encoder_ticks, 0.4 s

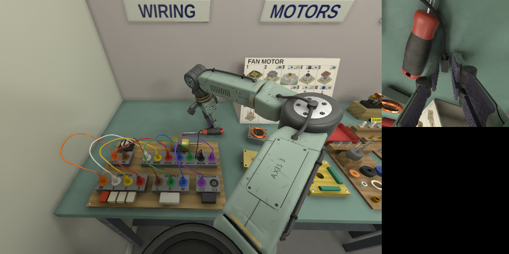R joints 48 108 -96 95 91 -95 108, 771 -91 29, 4 -34 -94, 90 42 -11, 19. Torso joints 619. Base. Camera 239 2 503, 73 2 -69, 2 -100 0
2597,3274,956,3125,3088,964,3281,19,619,0,0,2048

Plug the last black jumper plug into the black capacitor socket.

2598,3269,953,3129,3082,968,3285,0,619,0,0,2048
